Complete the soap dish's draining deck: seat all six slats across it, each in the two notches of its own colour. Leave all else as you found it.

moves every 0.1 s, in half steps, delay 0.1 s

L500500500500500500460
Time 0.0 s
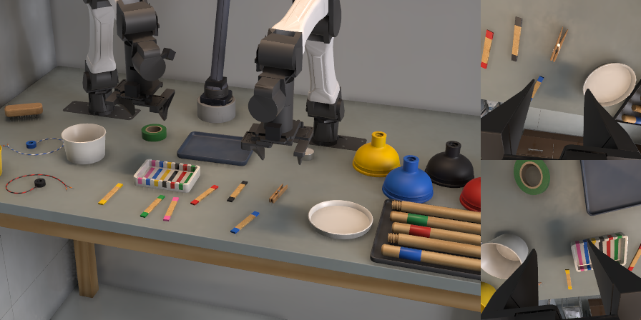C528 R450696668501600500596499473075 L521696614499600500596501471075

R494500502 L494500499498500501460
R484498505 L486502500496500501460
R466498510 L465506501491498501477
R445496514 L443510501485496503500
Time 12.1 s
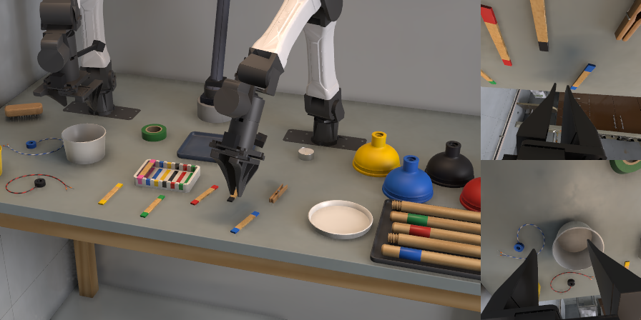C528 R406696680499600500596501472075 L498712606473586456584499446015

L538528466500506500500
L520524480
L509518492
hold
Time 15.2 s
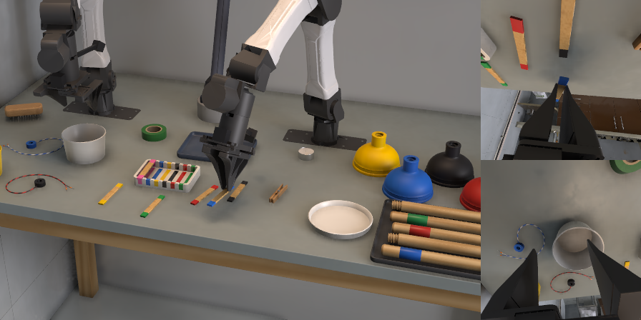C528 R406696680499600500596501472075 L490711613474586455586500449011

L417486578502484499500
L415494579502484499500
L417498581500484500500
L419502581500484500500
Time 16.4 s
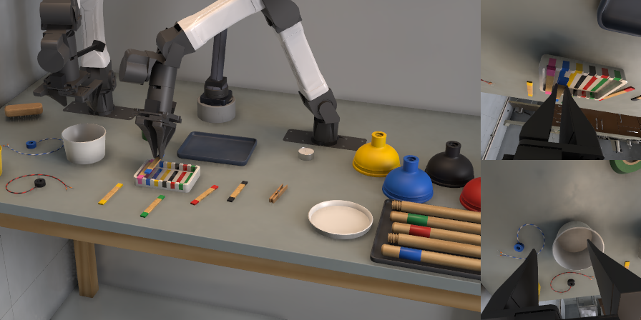C528 R406696680499600500596501472075 L453712648483586453596502470011

L501506497499498498500
hold
hold
L501504497500498500500
L501508497
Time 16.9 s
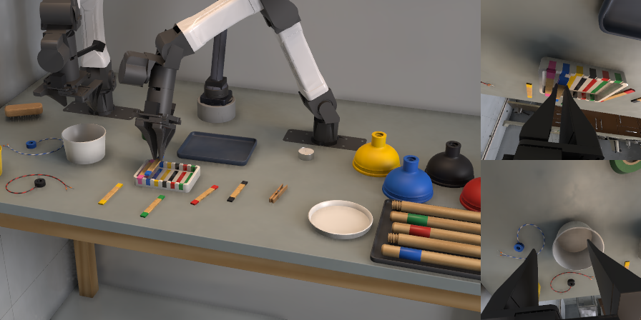C528 R406696680499600500596501472075 L452713648484587453596502471011

L501512497500496500500
L501516497
L501516497
L501512497
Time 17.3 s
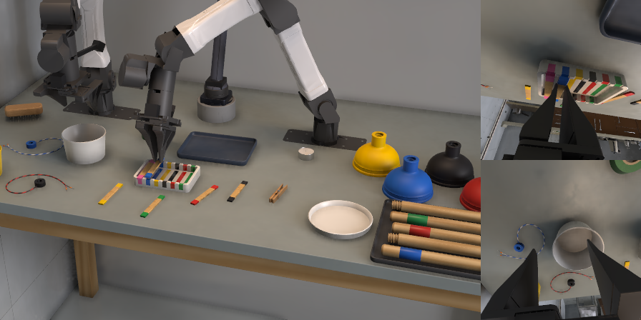C528 R406696680499600500596501472075 L453714648485587453596501472011

L501508497
hold
hold
L501504497500500500505
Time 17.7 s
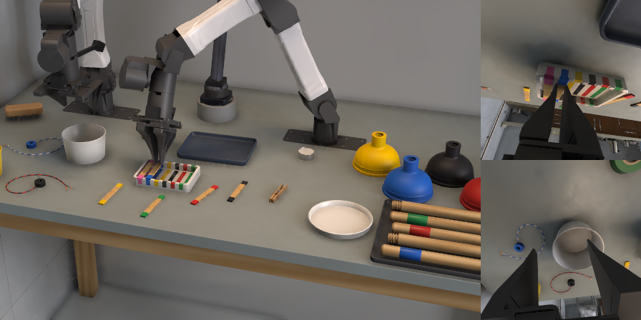C528 R406696680499600500596501472075 L453715648485587453596502472011

L501502497
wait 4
L498496501
L497490499
L496480498
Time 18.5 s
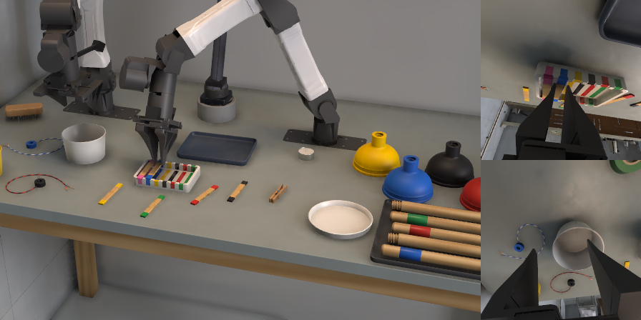C528 R406696680499600500596501472075 L453715648485587453596502472016

L491472494
L478470481500502500500
L463474469500506500500
L453486461499508498500
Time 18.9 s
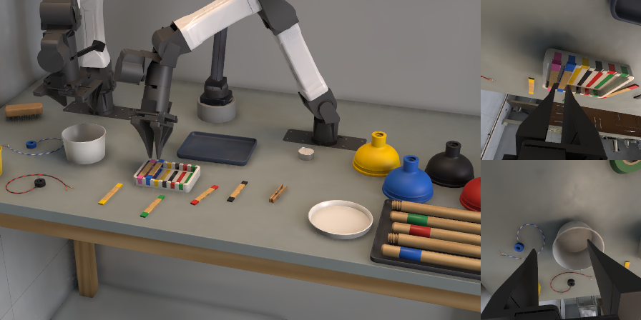C528 R406696680499600500596501472075 L450710645484586452596502472016

L448494457499508498500
L449502455501508497500
L448508453502508499500
L450516456502508499500
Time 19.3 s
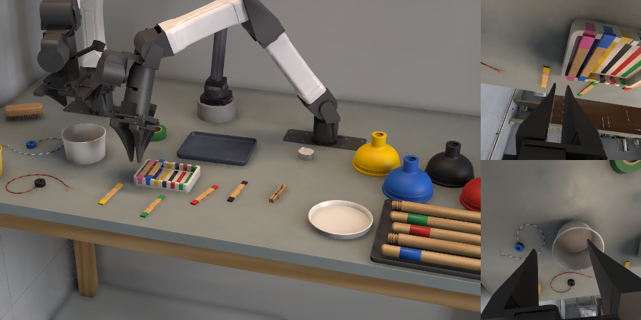C528 R406696680499600500596501472075 L440709637482586452594502467016

L452524460502508499500
L463532469
L475538480501504497500
L489534490501504497500
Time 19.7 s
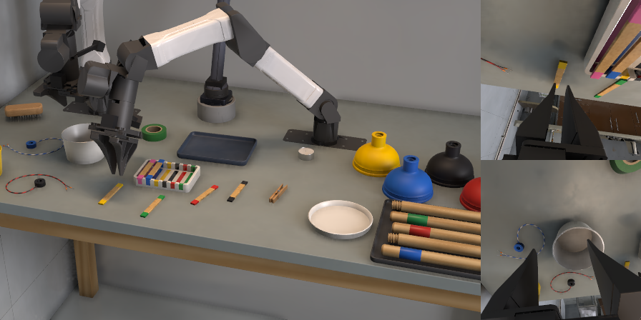C528 R406696680499600500596501472075 L432713630480586453593502464016

L498524497
L500512500
hold
hold
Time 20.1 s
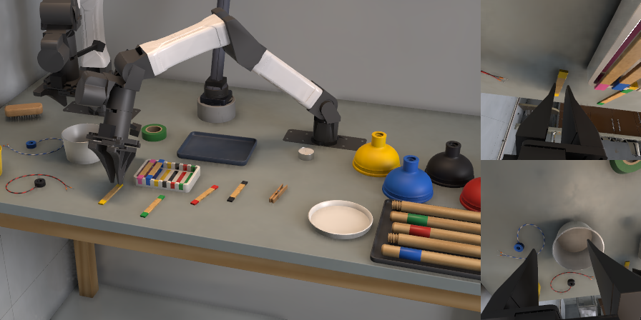C528 R406696680499600500596501472075 L431717629481586453593501463016

L497500499
L497500499501500502506
L496504498
L495508496
L495512496499502503500
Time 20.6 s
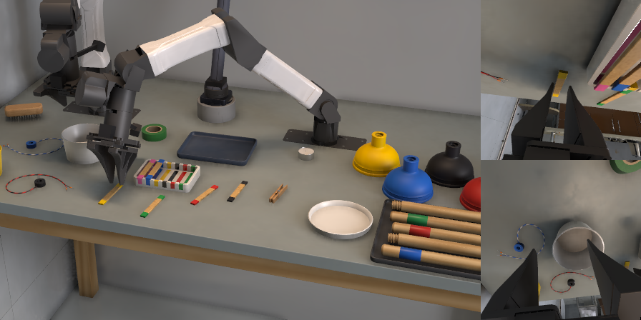C528 R406696680499600500596501472075 L431717629481586454593501463022

L496514498
L497514499
L497506499
L497504499
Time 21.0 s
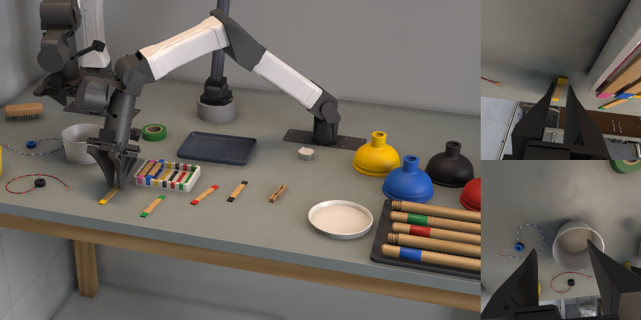C528 R406696680499600500596501472075 L431720629480586453593501462022

hold
hold
L497502499500500500488
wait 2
L500502500500500500497
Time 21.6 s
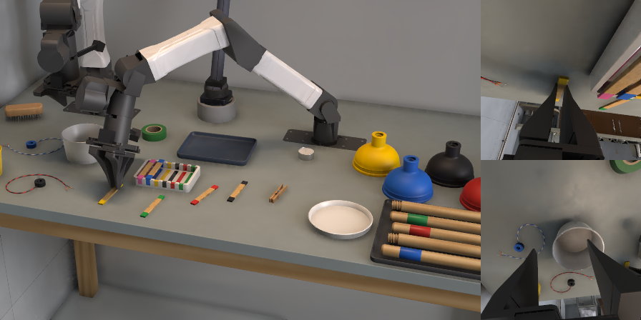C528 R406696680499600500596501472075 L431720629480586453593502463011

hold
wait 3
L500494500
L504482502
L515464509
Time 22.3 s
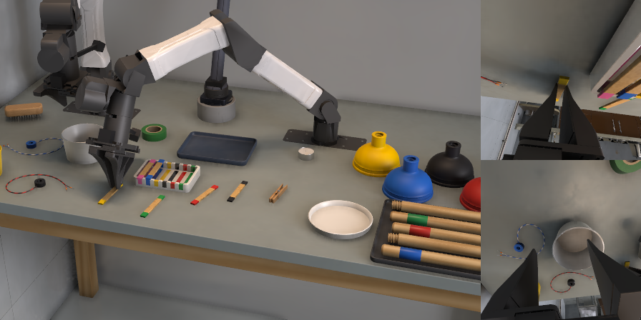C528 R406696680499600499596501472075 L431719629479586453593502462011

L531450518500498500500
L547450529500494500500
L560460540500492500500
L567474545500492500500
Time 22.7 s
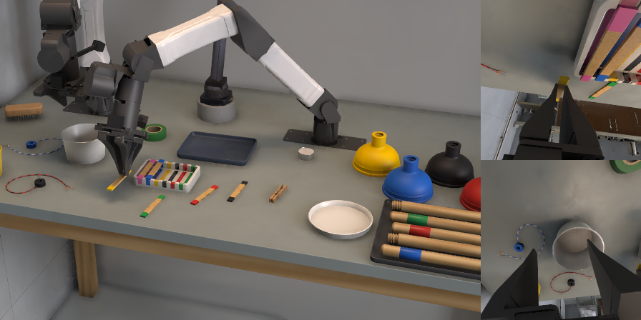C528 R406696680499600500596501472075 L435712632480586453593502463011

L567484545500492500500
L569494543498492501500
L568502546498492501500
L557510537498492501500
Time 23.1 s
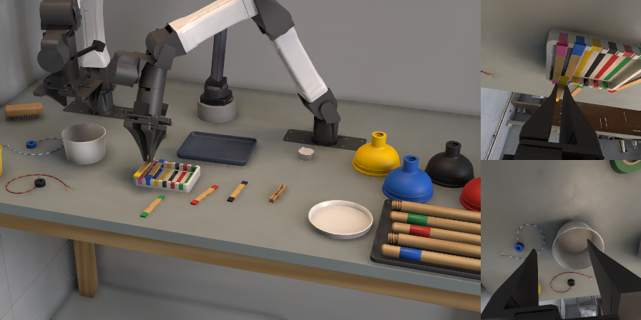C528 R406696680499600499596501472075 L448709641483587453595501468011

L544518527
L526516514
L512512504
hold
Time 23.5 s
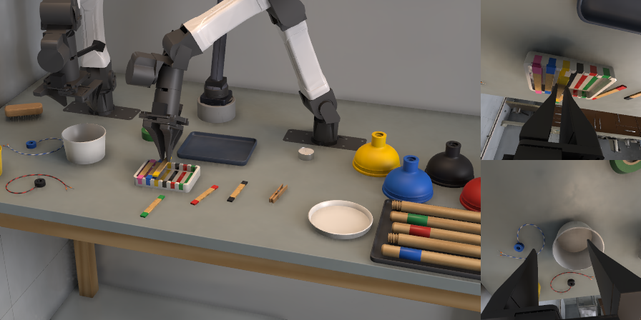C528 R406696680499600499596501472075 L457712647484587452596501471011

hold
hold
L497502499
L497504499499498503500
L496508498
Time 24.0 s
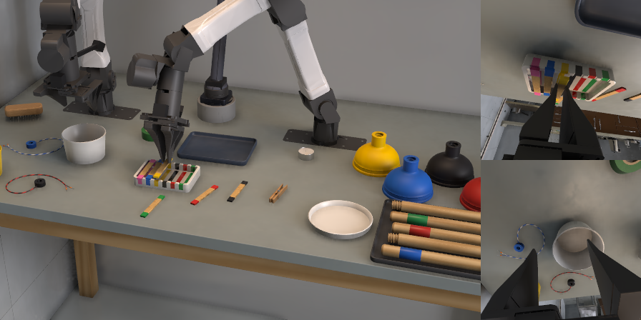C528 R406696680499600499596501472075 L457713647484586452596501471011

L497512499498498501500
L499514498
L498512497
L498508497
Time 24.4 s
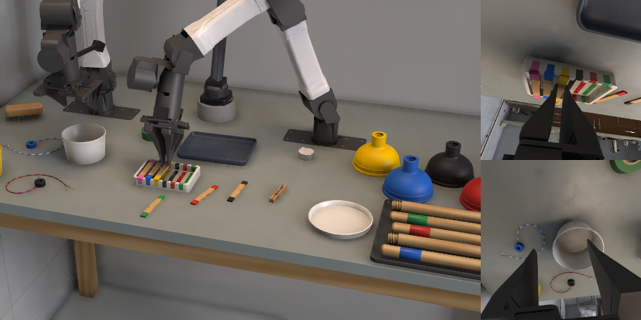C528 R406696680499600499596501472075 L457715647484586452596502471011

hold
hold
L499502498498500501505
L498500497
hold
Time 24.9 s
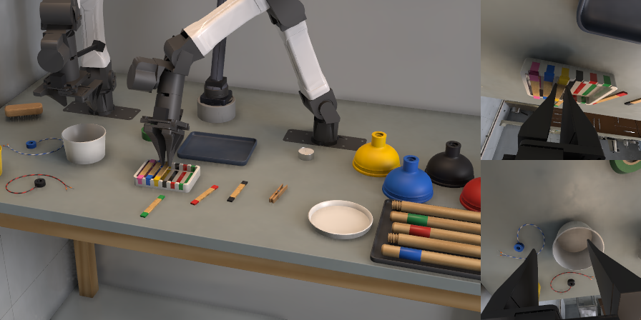C528 R406696680499600499596501472075 L457716647484586452596502471016

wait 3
L499494498
L499488498
L503478498
L511470495
L529470490500502500500
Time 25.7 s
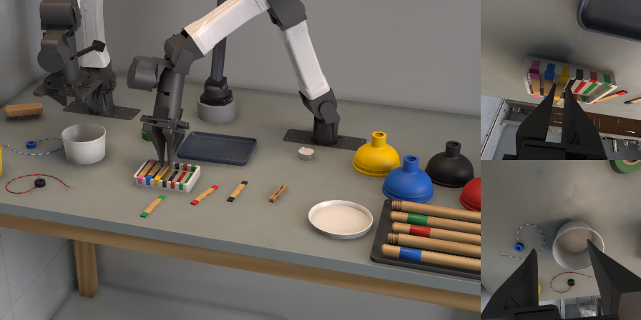C528 R406696680499600499596501472075 L457714646484586452596502472016

L550476482500504500500
L570486476499506498500
L582494473499508498500
L588498471500510500500
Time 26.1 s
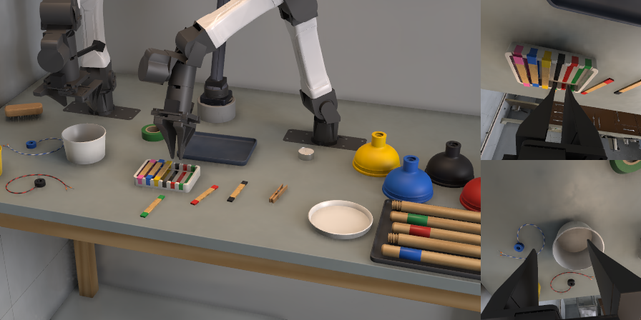C528 R406696680499600499596501472075 L465710643483586452595502470016

L591500472500510500500
L591502472500510500500
L591508472500508500500
L585514473500508500500
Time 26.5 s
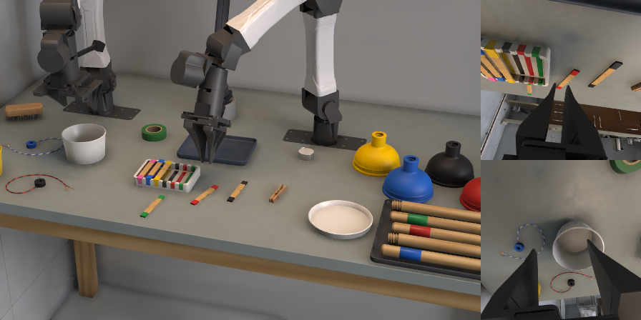C528 R406696680499600499596501472075 L482710638482586452594501465016

L579520475500508500500
L562526478500508500500
L545530485
L523526492
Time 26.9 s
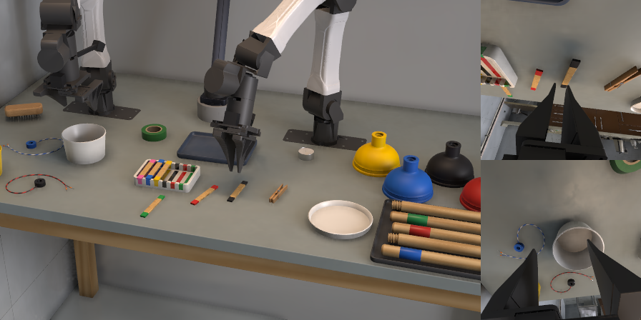C528 R406696680499600499596501472075 L497713633480586453592500461016

L509520496499502503500
hold
L497504499
hold
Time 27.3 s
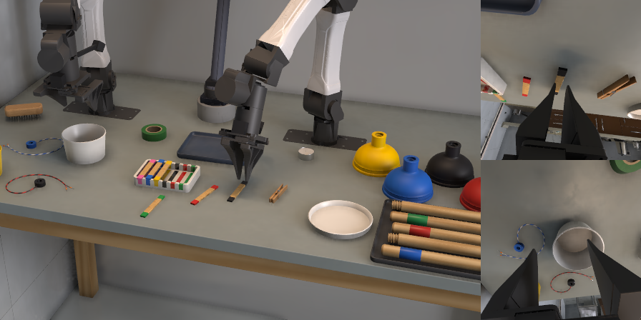C528 R406696680499600499596501472075 L501717632479586453592501460016

hold
L497506499500502500506
L496512501
L496516501
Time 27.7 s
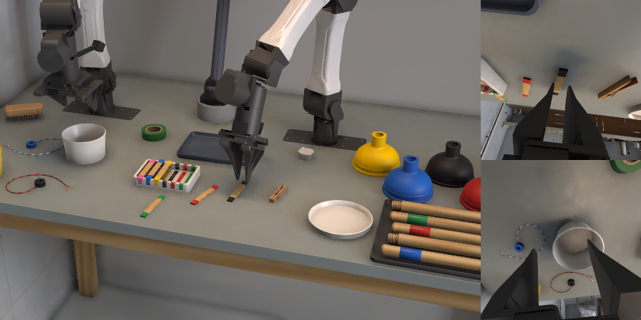C528 R406696680499600499596501472075 L500717632479586453592501460020

L497518499
L496516498
L494512499
hold
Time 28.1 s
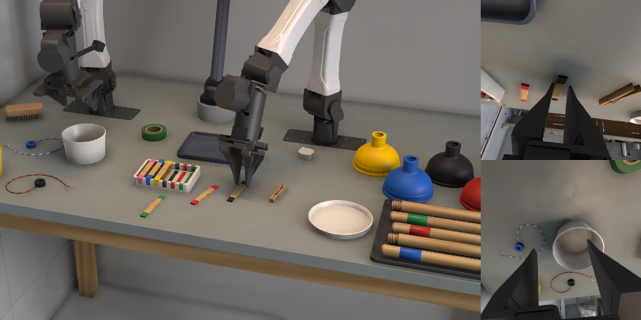C528 R406696680499600499596501472075 L500721632479586453591500459022

hold
L497504499500500500488
hold
hold
L500504500500500500497
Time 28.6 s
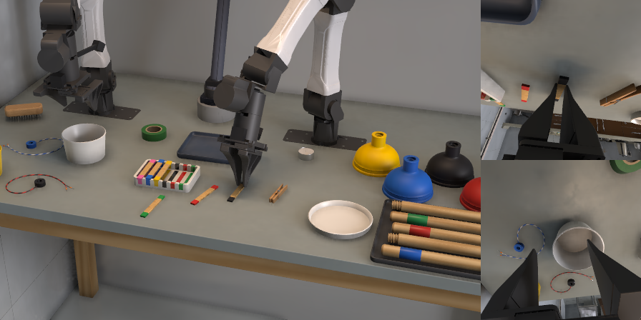C528 R406696680499600499596501472075 L500721632479586453591500459011

hold
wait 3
L498494501
L497482502
L483462506
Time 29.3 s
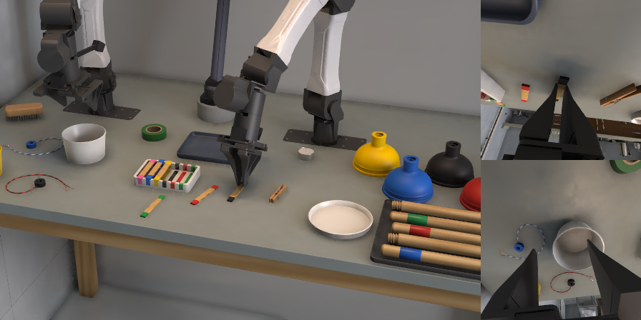C528 R406696680499600499596501472075 L500720632479586453591500459011

L462448511500496500500
L432448520501492502500
L407456530501490502500
L391472538500488500500
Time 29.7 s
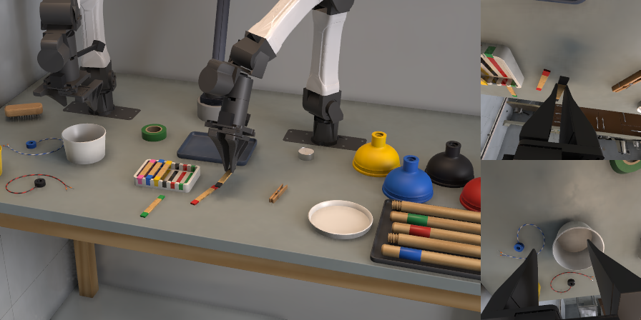C528 R406696680499600499596501472075 L491712635479586453592501461011

L387484543500488500500
L396498542502488499500
L410506535502490499500
L431516526502492499500
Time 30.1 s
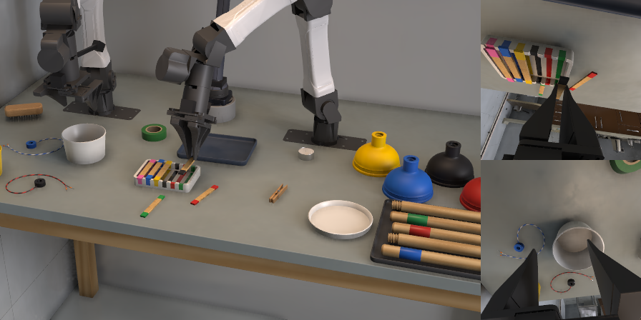C528 R406696680499600499596501472075 L470709642482586452595502468011

L453522519500494500500
L473520510
L489514505
hold
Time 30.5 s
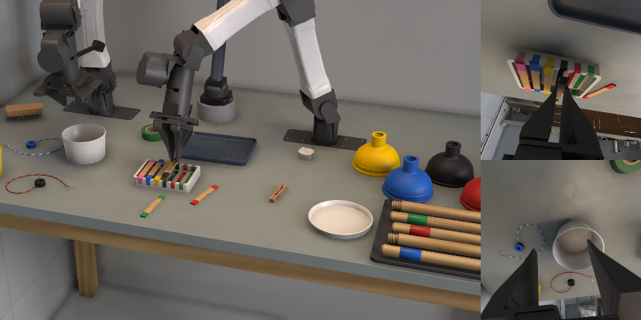C528 R406696680499600499596501472075 L462712645483586453596502471011

L498504497
hold
L499502498
hold
L499506498
L500510500499498498500
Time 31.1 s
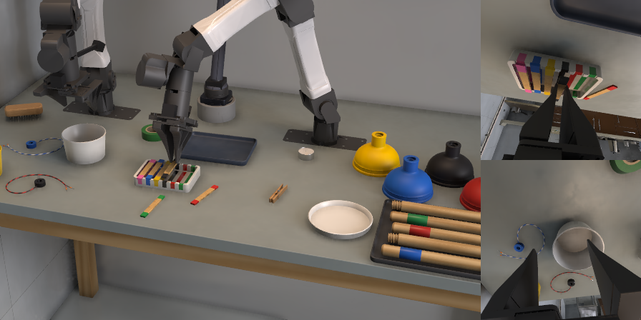C528 R406696680499600499596501472075 L462713645483586453596502471011

L500514500
L499514498
L499514498498498501500
L497512499
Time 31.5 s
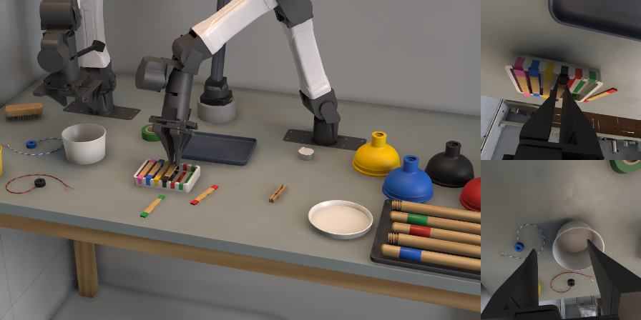C528 R406696680499600499596501472075 L462715645484587453596502471011

L499510498
hold
hold
L498504501500500500505
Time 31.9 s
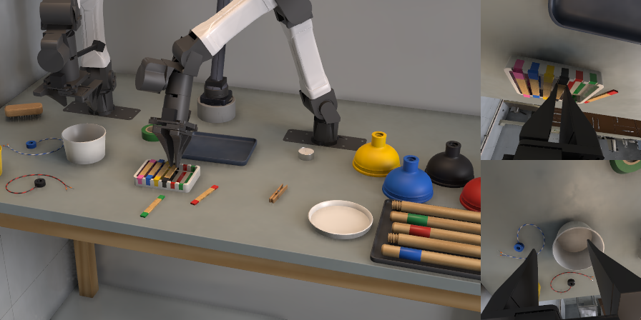C528 R406696680499600499596501472075 L462716645484586452596501471011

L499502498
hold
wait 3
L497496499
L497488499
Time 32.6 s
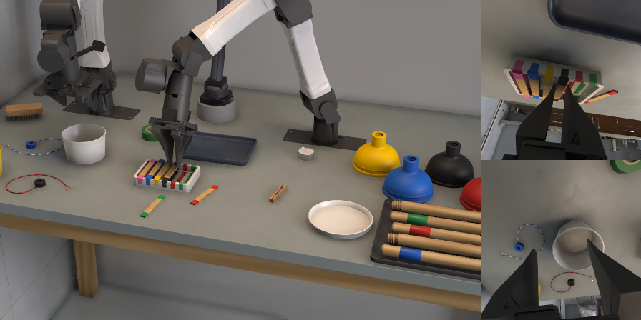C528 R406696680499600499596501472075 L462716645484586451596501471016

L502478499
L508470495500502500500
L521472481500508500500
L535478470500516500500
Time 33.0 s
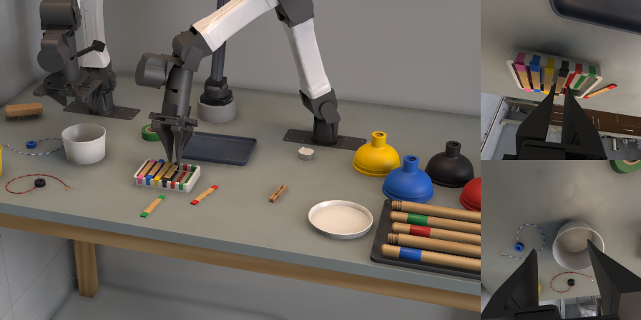C528 R406696680499600499596501472075 L462712644484586451596502471016

L545486463500520500500
L550492460500522500500
L549498458500522500500
L549504458500522500500
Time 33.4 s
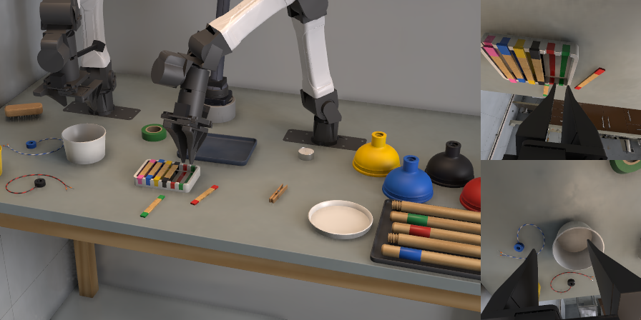C528 R406696680499600499596501472075 L471709637479586454592501460016

L548512457498522501500
L545520459498522501500
L534528468498518501500
L525532479500512500500
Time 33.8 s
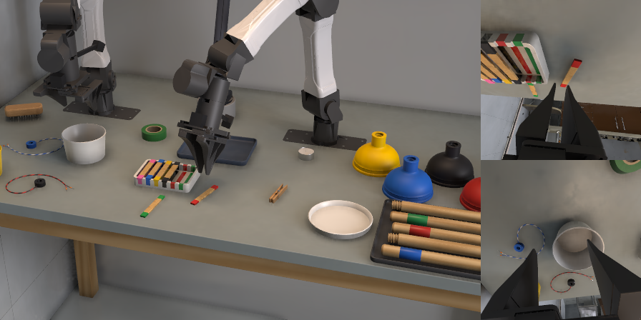C528 R406696680499600499596501472075 L480712630473586456585500448016

L514526488
L506520494500504500500
hold
hold
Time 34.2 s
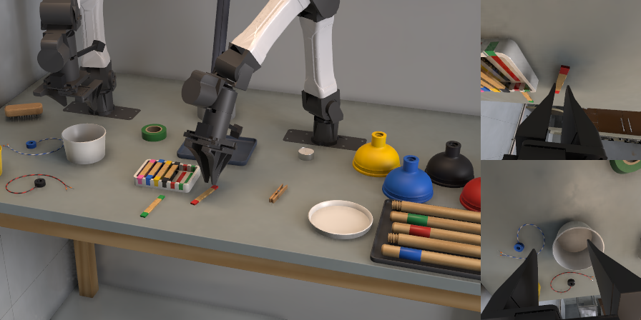C528 R406696680499600499596501472075 L483717628471586457583500445016

hold
L500508500500502500506
L498514501
L498518501
L497518499
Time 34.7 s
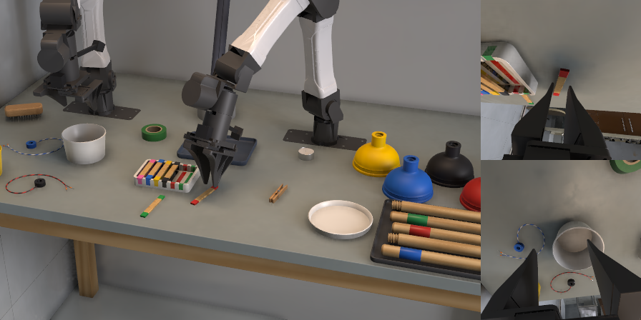C528 R406696680499600499596501472075 L483718628472586457583500444022

L498516501
L500512500
hold
hold
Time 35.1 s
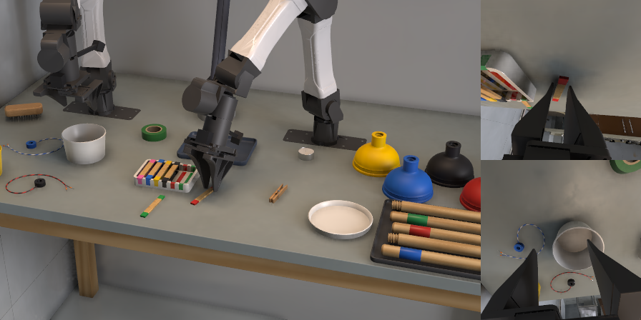C528 R406696680499600499596501472075 L483721628472586457583500444022

L498504501501502502488
hold
L500504500
L500504500500500500497
